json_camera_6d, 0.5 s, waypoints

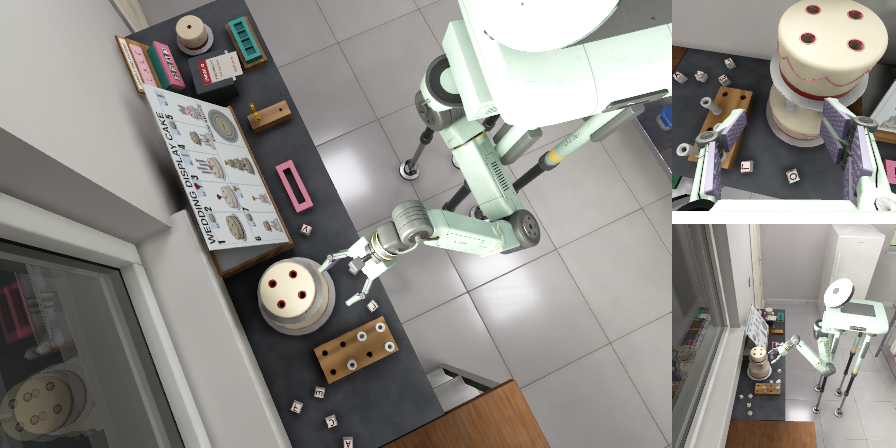R 8 135 1070, -58 56 58, -59 -79 18, 84. Base. Camera 1287, 0 -21 -98
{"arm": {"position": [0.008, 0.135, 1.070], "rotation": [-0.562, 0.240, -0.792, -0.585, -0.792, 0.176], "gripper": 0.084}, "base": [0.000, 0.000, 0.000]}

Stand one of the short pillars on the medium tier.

{"arm": {"position": [0.067, 0.271, 1.131], "rotation": [-0.554, 0.267, -0.789, -0.616, -0.769, 0.173], "gripper": 0.040}, "base": [0.000, 0.000, 0.000]}
